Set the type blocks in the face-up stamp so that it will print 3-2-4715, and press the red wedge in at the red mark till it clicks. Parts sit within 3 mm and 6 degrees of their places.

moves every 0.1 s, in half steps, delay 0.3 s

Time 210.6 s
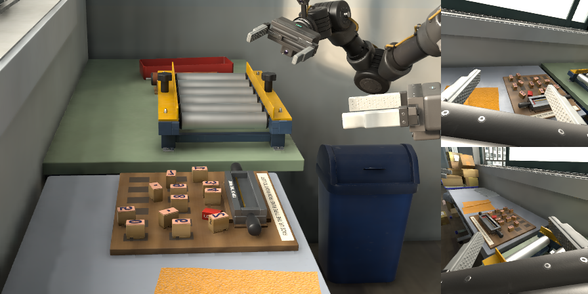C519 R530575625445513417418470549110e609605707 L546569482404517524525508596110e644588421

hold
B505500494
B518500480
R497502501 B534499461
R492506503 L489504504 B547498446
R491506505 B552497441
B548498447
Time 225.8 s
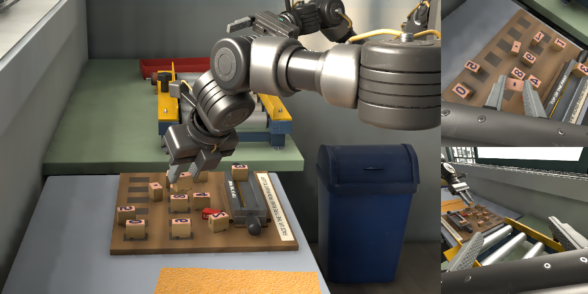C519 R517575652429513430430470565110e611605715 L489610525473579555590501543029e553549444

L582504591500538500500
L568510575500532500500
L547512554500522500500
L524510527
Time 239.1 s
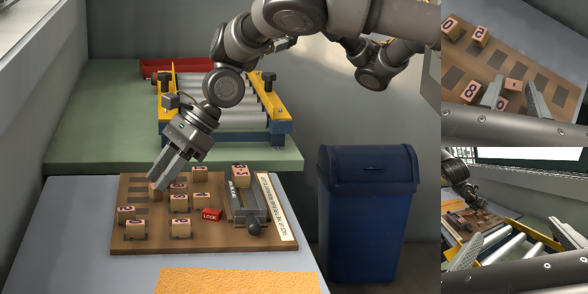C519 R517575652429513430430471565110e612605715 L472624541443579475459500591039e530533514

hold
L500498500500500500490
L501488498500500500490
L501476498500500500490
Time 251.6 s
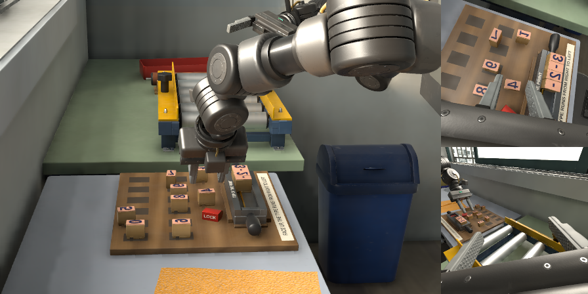C519 R517575651429513430430471565110e611605715 L496619537490581558599500516040e545537456

L500522500
L500514500
L500506500
hold
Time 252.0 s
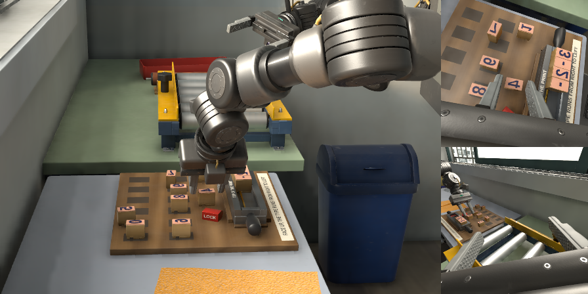C519 R517575652429513430430471565110e611605715 L496624537490581558599500517040e545540456

hold
L500500500500502500486
hold
hold
hold
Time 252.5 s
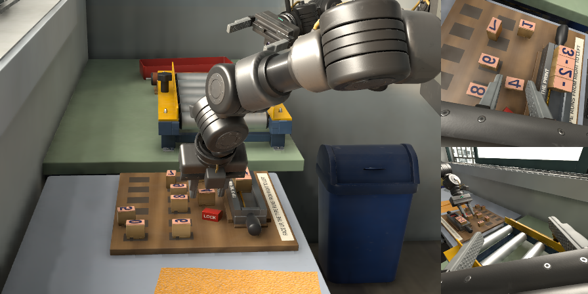C519 R517575652429513430430471565110e611605715 L496625537490581558599500516040e544541456

L500498500500500500490
L500488500500500500490
L500476500500500500490
L500460500
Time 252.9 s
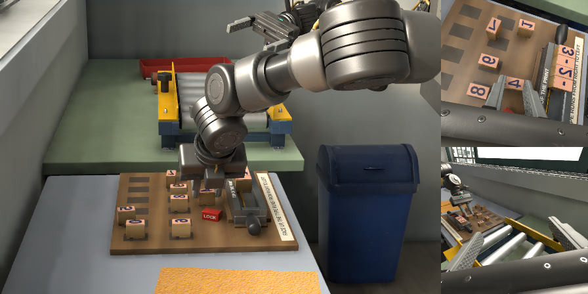C519 R517575652429513430430471565110e611605715 L496625537491581559599500516029e544540457

L507448499
L533442501500504500500e520454485
L565446503498508499500e528456474
L586470502498510499500e529476468
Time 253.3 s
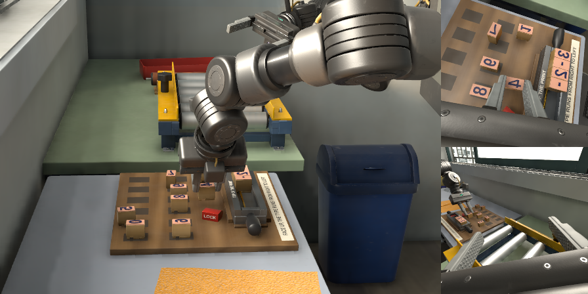C519 R517575651429513430430471565110e611605715 L496620537491581558599500516029e546537456

L586494502501510498500e525498468
L555508500e514504480
L524506501
hold
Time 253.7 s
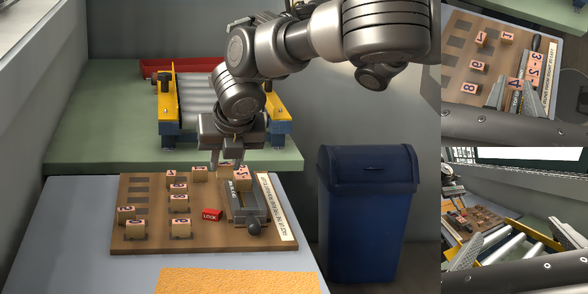C519 R517575652429513430430470565110e612605715 L508611537493581558599500511029e551531450

hold
hold
L500510500
L500522500499500502500
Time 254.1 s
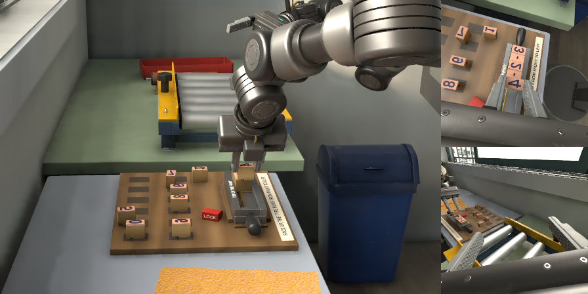C519 R517575652429513430430471565110e612605714 L513612537495581559600499509029e552532449

L500528500
L500524500
L500520500
L500516500
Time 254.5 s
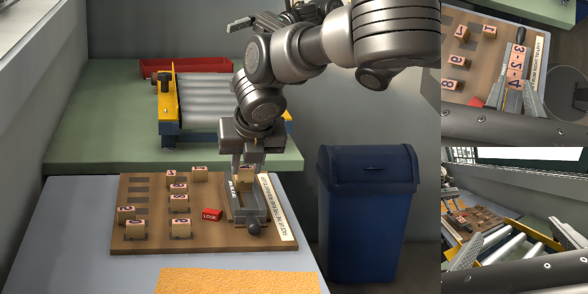C519 R517575651429513430430471565110e612605715 L513615537495581559600500509029e551533449

L499514502
L500512504
L500508504
L501506503
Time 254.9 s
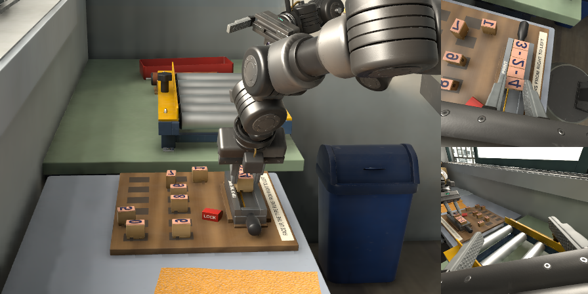C519 R517575651429513430430471565110e612605715 L513619537494581559600500509029e550536450

hold
hold
hold
L500500500500500500510
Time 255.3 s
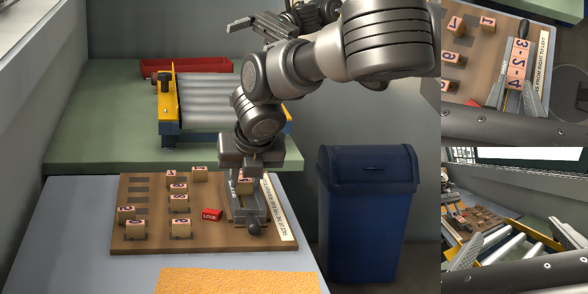C519 R517575652429513430430471565110e612605715 L513620538495581559600500509029e550537450

hold
hold
hold
L500496500
L500492500
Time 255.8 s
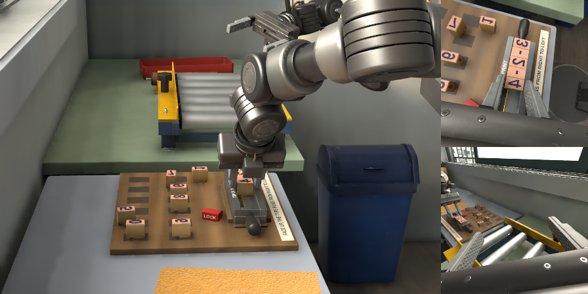C519 R517575651429513430430471565110e612605715 L513620538495581559600500509039e550537450

L500480500
L500468500
L494466504500494500500
L482478509500480500500
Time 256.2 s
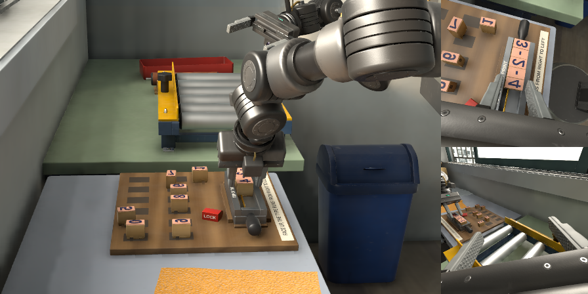C519 R517575651429513430430471565110e612605715 L513619538494581559600500509039e550536450

L466490519502460501500
L454496526502444501500
L445500531502432501500
L441500534502428501500e464490556
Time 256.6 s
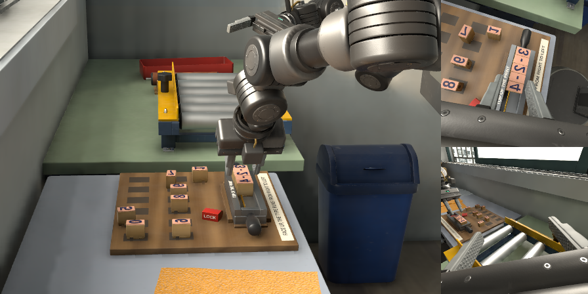C519 R517575651429513430430470565110e612605715 L510614540487581558598500522039e550534450

L439500535502424501500
L436498535501424503500
L435500537501422503500
L436500535499422502500
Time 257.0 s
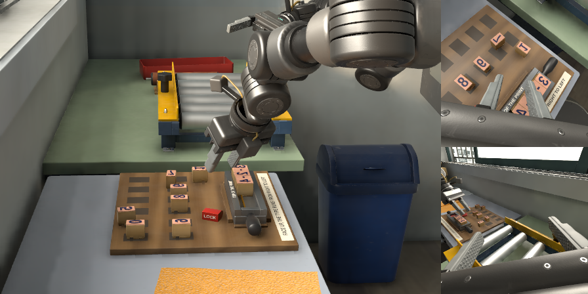C519 R517575651429513430430470565110e612605715 L499614546462580546577500564039e544533460

L439502535499424502500
L442506532499428502500e466490648
L451514527499438502500e476504631
L458518522499450502500e485512608
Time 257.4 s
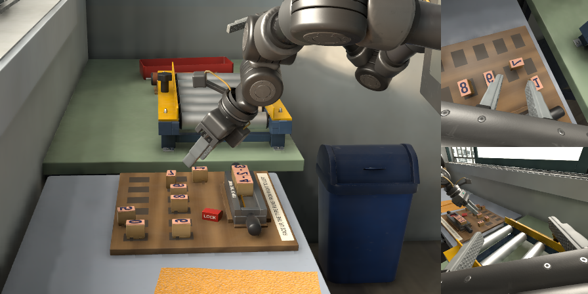C519 R517575651429513430430471565110e612605715 L486614553443579522535500594039e534530483

L474518512499468502500
L487510505499484502500
hold
hold
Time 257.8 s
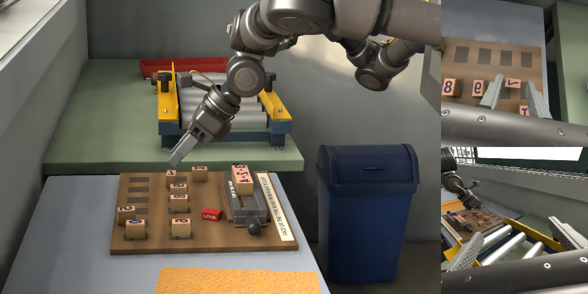C519 R517575652429513430430471565110e612605715 L478617558438579501502500600039e531531504

L501500498
L501502498
L501512498
L501524498
L501530498
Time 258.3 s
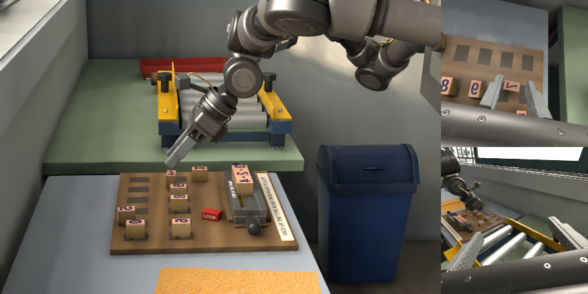C519 R517575652429513430430471565110e612605715 L478618558438579500500500600039e530532506

L501530498
L501522498
L500514500500500500487
hold
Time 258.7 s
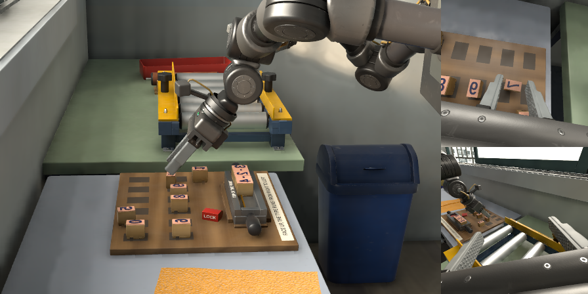C519 R517575652429513430430471565110e612605715 L478622557438579500500500600039e530536506

hold
hold
hold
hold
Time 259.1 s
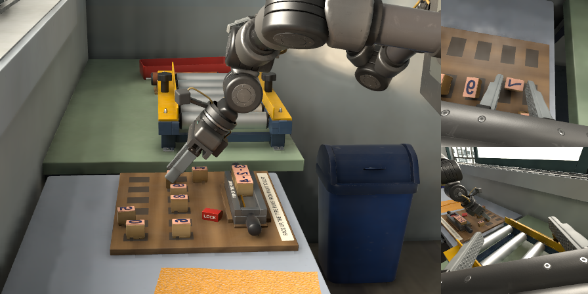C519 R517575652429513430430471565110e612605715 L478625557438579500500500600032e529537506

L500498500500500500490
L500490500500500500490
L500476500500500500490
L501460498
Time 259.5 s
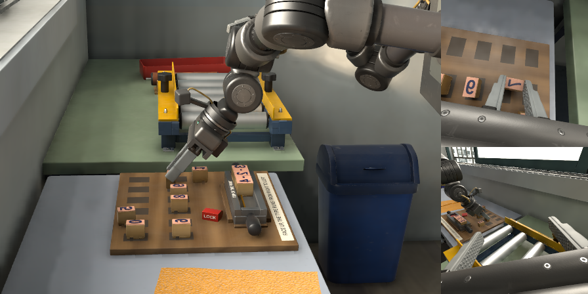C519 R517575652429513430430471565110e612605715 L478625557438579500500500600029e529537506

L504448497500502500500
L513442491500514500500
L524446483500530500500e517452428
L538462472501548498500
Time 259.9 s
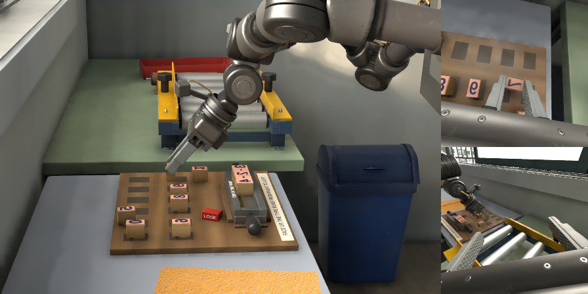C519 R517575652429513430430471565110e612605715 L478618557438579500500500600029e530533505

L552482463501562498500
L560496458501572498500
L564500456500576500500
L566500456500578500500
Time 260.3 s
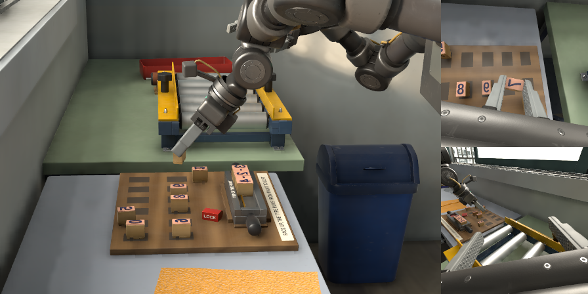C519 R517575652429513430430471565110e612605714 L485610553441579517528500596029e534526487

L566500456501578498500e562526372
L564500456501578498500e560522396
L564502456503578499500e556514416
L563504457503576499500e546512438
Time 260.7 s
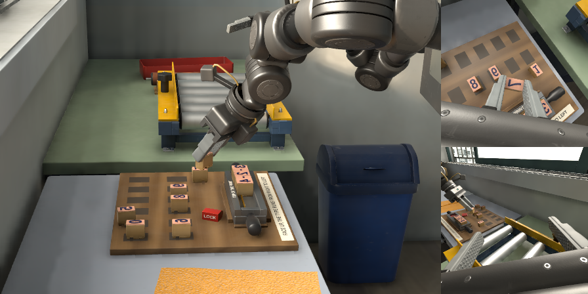C519 R517575651429513430430471565110e612605715 L497610544457579543571501570029e545531459

L557506461501568498500
L544508468500556500500
L533512478500542500500
L520510487500524500500
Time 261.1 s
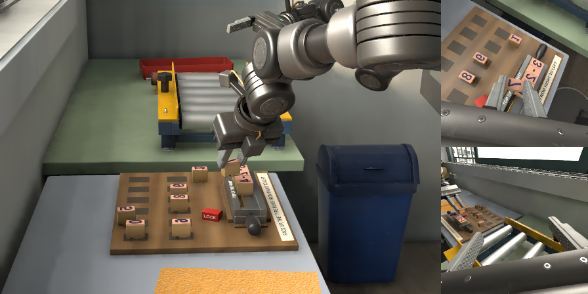C519 R517575651429513430430471565110e612605715 L509610536483579559596500528029e554533446

hold
hold
hold
L499512502
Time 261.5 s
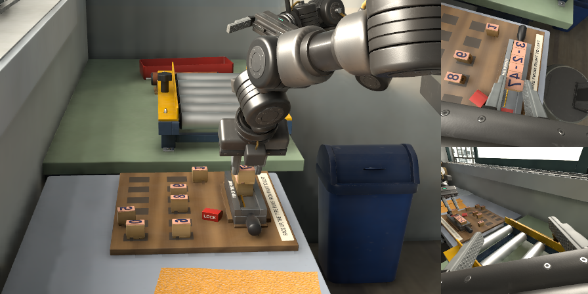C519 R517575651429513430430471565110e612605715 L514612533495579562600500509029e555534444

L499524502
L500530500
L500524500
L500518500
L501516503
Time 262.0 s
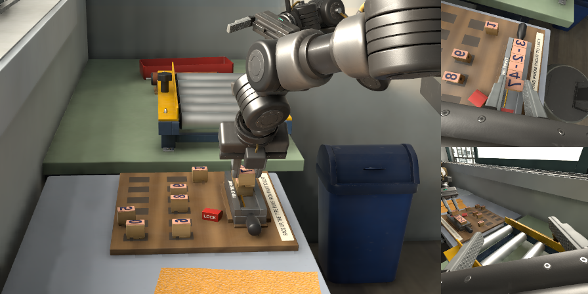C519 R517575652429513430430471565110e612605715 L514615533495579561600500509029e554536445

L500514504
L500512504
L499508502
L500506500
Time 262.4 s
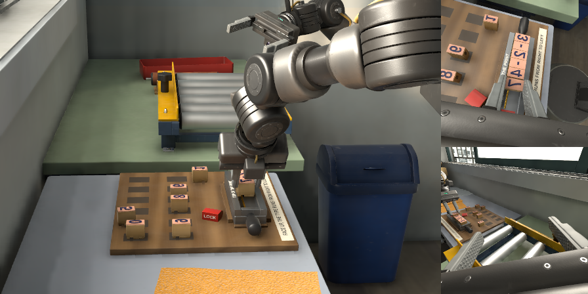C519 R517575651429513430430470565110e612605715 L514619533494579561600500509029e553538445

hold
L500502500
hold
hold
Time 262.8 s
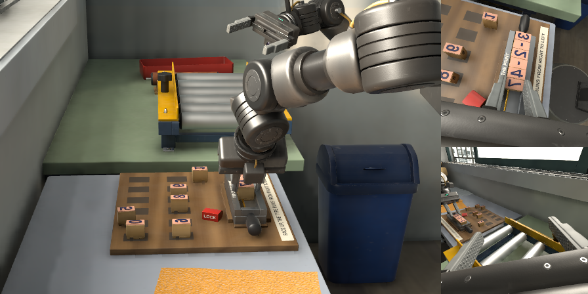C519 R517575651429513430430470565110e612605715 L514620534494579561600500509029e553539445

L500502500498500499510
hold
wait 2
L500496500
L500490500
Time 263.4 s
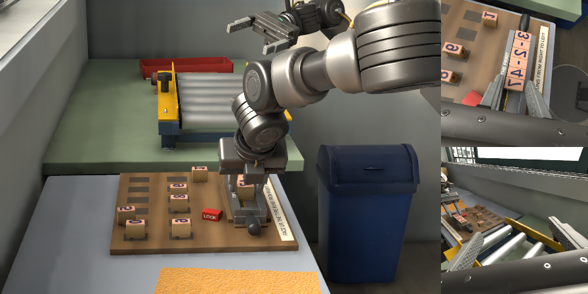C519 R517575651429513430430471565110e612605715 L514621534495579561600500509039e553539446

L500480500
L500468500
L496468509
L486476524
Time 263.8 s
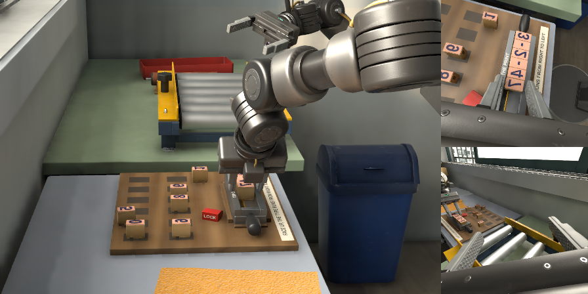C519 R517575651429513430430471565110e612605715 L514619534495579561600500509039e553538446

L471492546501498498500
L454498567
L445500580500496500500
L445500585499496502500
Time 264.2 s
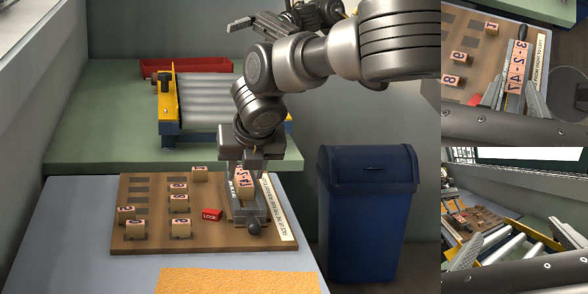C519 R517575651429513430430470565110e612605715 L512614537494579561600500509039e551536449

L445502585499496502500
L444508584500496500500e454504589
L450514576500496500500
L462520559
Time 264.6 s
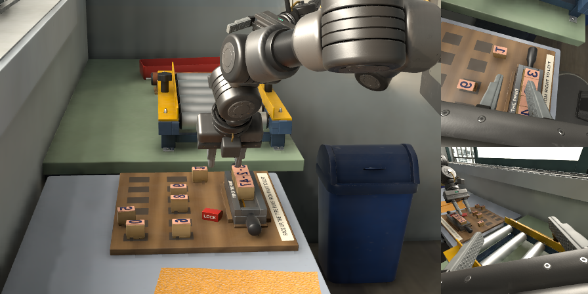C519 R517575652429513430430471565110e612605715 L502614552494579561599500511039e541537464

L476516535
L490508515
hold
hold
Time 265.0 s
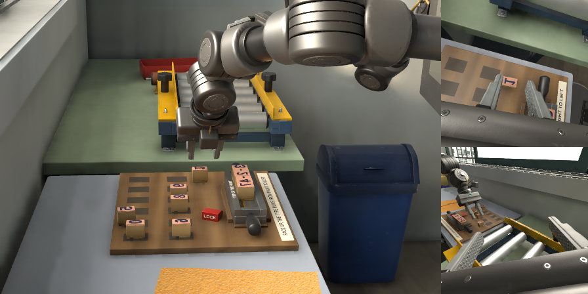C519 R517575652429513430430471565110e612605715 L493617566493579560599499513039e534539478

hold
L500512500
L500524500500498500500
L501532498
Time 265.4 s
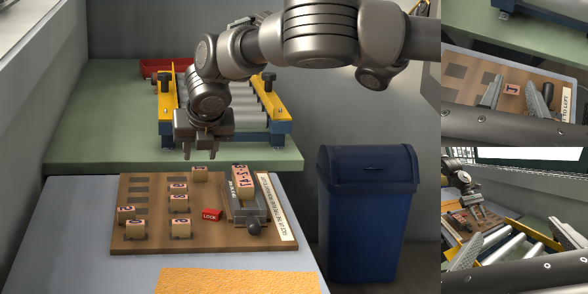C519 R517575651429513430430470565110e612605715 L492618567492579560599500513039e534539478

L501528498
L500522500
L500514500501500503487
hold
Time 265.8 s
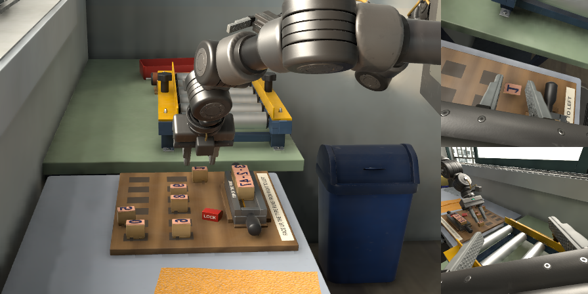C519 R517575651429513430430471565110e612605715 L492622567492579560599500514039e534542478

L501504498500500500500
hold
L500500500500500500490
L500490500500500500490
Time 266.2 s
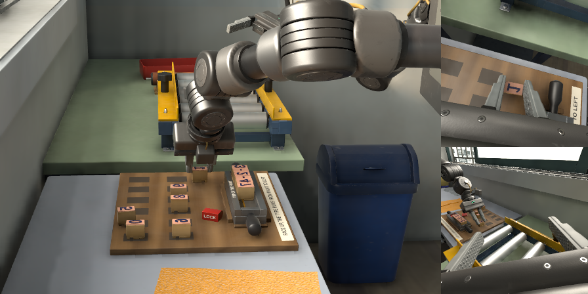C519 R517575652429513430430471565110e612605715 L492625567491579561599501514029e534544478

L500478500500500500490
L500460500
L501448498500498500500
L504440493500486500500
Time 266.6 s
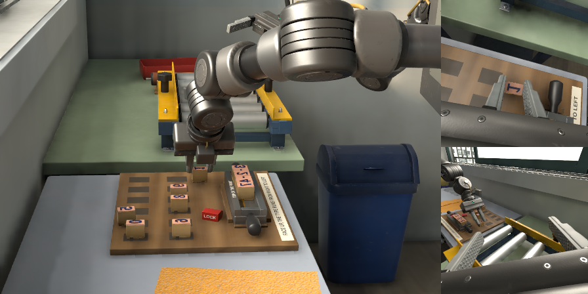C519 R517575651429513430430471565110e612605715 L492624567491579561599500514029e534543478

L509444487500470500500
L513462478500452500500
L516482472500438500500e516478472
L518496467500428500500
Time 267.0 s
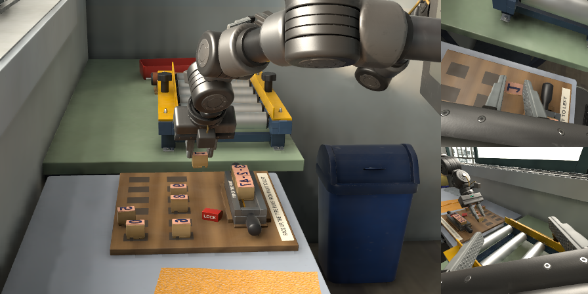C519 R517575652429513430430471565110e612605715 L492614566488579560598500520029e536536474

L519498465500424500500
L519500465500422500500
L519502465498422499500
L519502465498422499500
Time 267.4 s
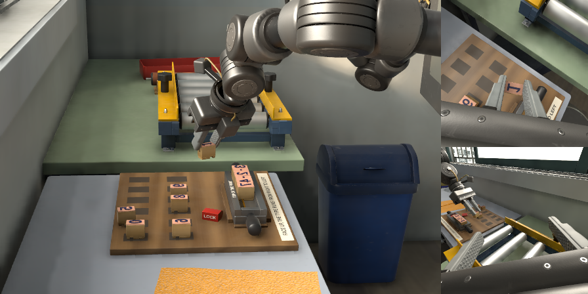C519 R517575651429513430430471565110e612605715 L495610560464579550581500558029e538533470

L519500465498422499500e482448605
L519500465500420500500e485444626
L519498465500420500500e493444637
L519500465498420499500e506440648
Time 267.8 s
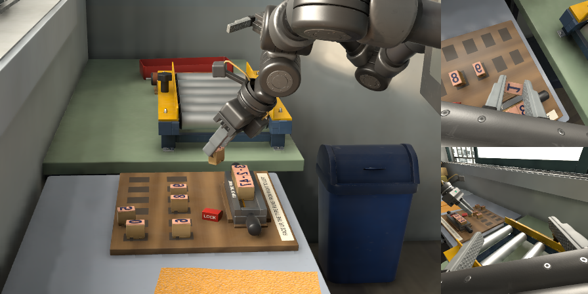C519 R517575651429513430430471565110e612605715 L499610553445579526542500591029e536526483

L518500462498420499500e522436651
L518498462497420501500e530442639
L520500463498420499500e529464614
L520500463498420499500e520486586
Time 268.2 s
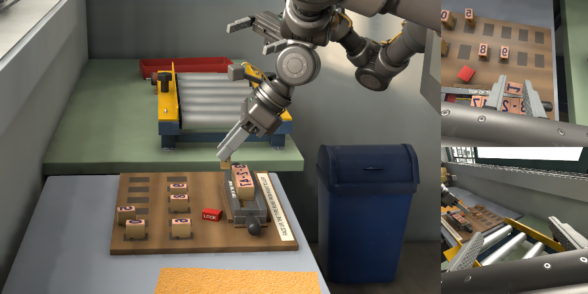C519 R517575651429513430430471565110e612605714 L503610546439579495490499600029e536514509

L520500463499418497500e519492570
L520500463500420500500e510504552
L519498465500420500500e505508536
L520500463500422500500e502510528
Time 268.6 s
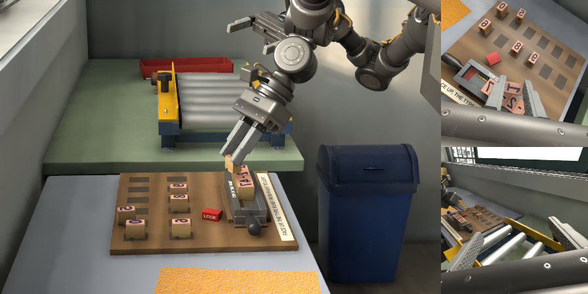C519 R517575652429513430430471565110e612605715 L507610539450579464441500581029e541509527

L520500463501422498500e500512518
L518502467500426500500
L518504469500432500500e489522499
L515510474500446500500e492516503
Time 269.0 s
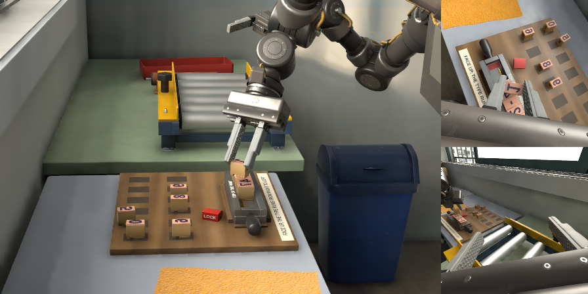C519 R517575652429513430430471565110e612605715 L511610532475579444408500540029e541511533

L510512480500460500500e494514504
L507508490500476500500
L502504496
hold
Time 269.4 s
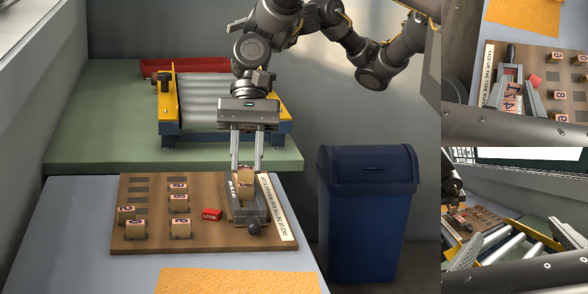C519 R517575651429513430430470565110e612605715 L514611527501579439400499498029e540514533

hold
hold
L501510498
L502522496500502500500
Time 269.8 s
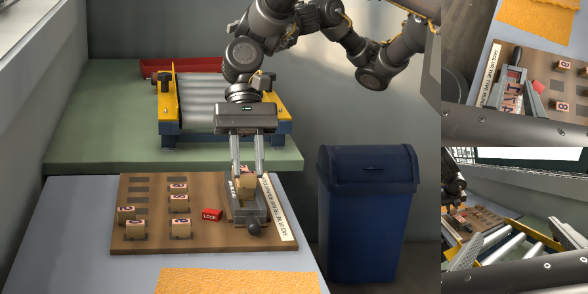C519 R517575652429513430430471565110e612605715 L514612526505579439400500491029e539515533

L502528496
L501524498
L500520500
L499516502
L499514502
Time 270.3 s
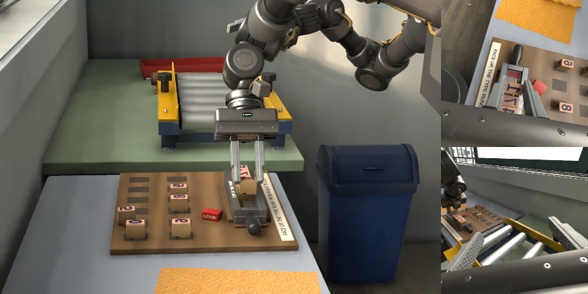C519 R517575651429513430430471565110e612605715 L515616525505579439400500491029e538518532

L501512503
L501508503
L499506502
hold
